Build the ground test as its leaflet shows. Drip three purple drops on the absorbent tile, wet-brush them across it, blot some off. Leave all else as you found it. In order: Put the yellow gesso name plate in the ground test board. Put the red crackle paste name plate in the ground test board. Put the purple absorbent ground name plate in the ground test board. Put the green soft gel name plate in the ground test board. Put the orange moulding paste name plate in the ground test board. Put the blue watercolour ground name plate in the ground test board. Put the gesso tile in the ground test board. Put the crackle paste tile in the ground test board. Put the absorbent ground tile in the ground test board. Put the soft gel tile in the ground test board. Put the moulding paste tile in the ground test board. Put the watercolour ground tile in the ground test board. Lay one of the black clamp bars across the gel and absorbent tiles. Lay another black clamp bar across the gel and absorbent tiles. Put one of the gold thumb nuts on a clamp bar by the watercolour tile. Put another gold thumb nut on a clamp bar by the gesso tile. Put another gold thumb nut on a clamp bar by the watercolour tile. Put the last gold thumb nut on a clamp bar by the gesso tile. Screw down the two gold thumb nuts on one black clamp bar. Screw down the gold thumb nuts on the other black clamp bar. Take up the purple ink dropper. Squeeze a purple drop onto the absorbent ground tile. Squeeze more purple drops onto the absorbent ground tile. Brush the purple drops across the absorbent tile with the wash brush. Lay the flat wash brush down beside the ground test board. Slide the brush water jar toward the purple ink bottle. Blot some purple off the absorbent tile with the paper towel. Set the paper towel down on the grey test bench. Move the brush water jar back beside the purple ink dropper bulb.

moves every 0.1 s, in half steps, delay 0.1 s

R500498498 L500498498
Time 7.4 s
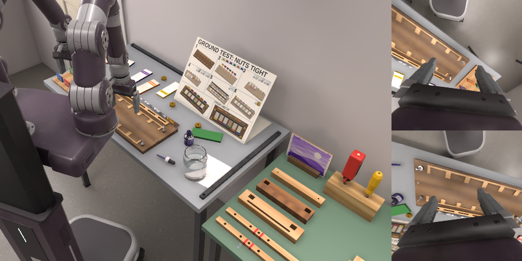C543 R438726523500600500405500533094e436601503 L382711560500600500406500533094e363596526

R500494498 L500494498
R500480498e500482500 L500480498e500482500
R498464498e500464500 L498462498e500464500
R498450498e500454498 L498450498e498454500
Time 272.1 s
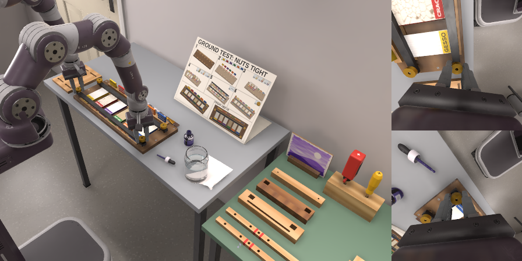C543 R456743497501600500402501480027e438621478 L376743576500600501407500463025e361622552

R498500498502610500500 L498500496500612500500
R498500498502612500500 L498500496500612500500
R498500498500612502500 L498500496500610500500
R498500498500610502500 L498500496500610500500
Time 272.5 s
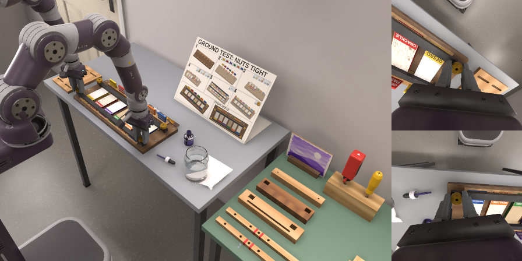C543 R456743497501600500425500566027e438621478 L376743576500600501415500552025e361621552

R498500498502610500500 L498500496500610500500
R498500498502612500500 L498500496500610500500
R498500498502612500500 L498502498500612500500
R498500498502610500500 L498500498500610500500
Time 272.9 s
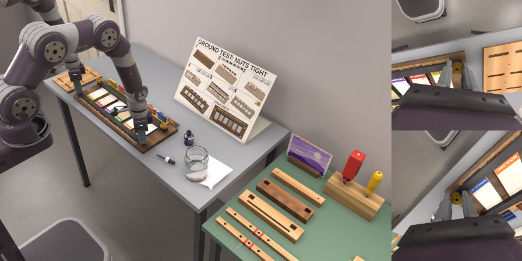C543 R456743497501600500487500599027e438621478 L376743576501600501470500595025e361622552

R498500498502612502500 L498500498500610500500
R498500498502612502500 L498500498500610500500
R498500498500612500500 L498500498500612500500
R498500498500610500500 L498500498500612500500
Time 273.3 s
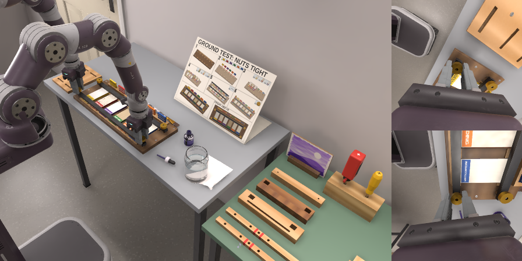C543 R456743497500600501564499577027e438621478 L376743576501600500549499587025e361622552

R498500498500610500500 L498500498500610500500
R498502498500610500500 L498500498500610500500
R498502498500612500500 L498500498500612500500
R498502498500612500500 L498500498500612500500
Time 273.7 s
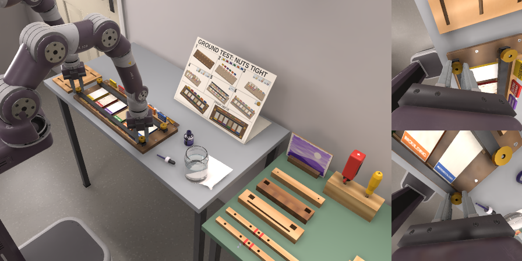C543 R456743497501600501600499506027e438621478 L376743576500600500597500524025e361622552

R498502498500604500500 L498500498502604500500
R498502498500566500500 L498500498500564500500
L498500498500524500500
hold
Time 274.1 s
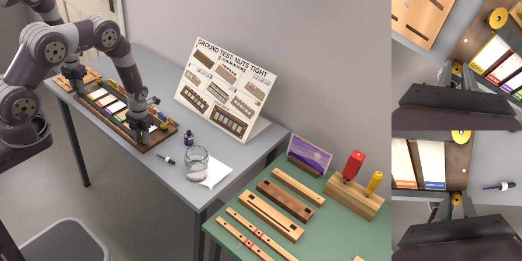C543 R456743497501600500586500448027e438621478 L376743576500600500594500465025e361622552

hold
R498498498500500500500
hold
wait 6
R498498498500500500510 L498500498500498500512
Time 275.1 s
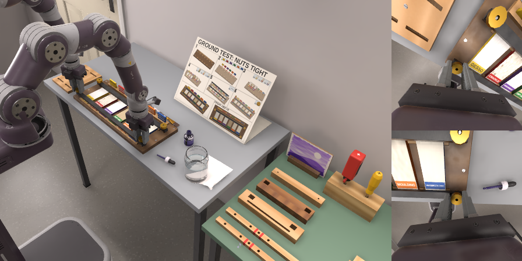C543 R456743497501600500585500448027e438621478 L376743576500600500593500464025e360622552

R498500498500494500500 L498500498500494500500
R498502498500482500500 L500500500500482500500
R498502498500446500500 L500500500500446500500
R498502498500410500500 L500498498500410500500
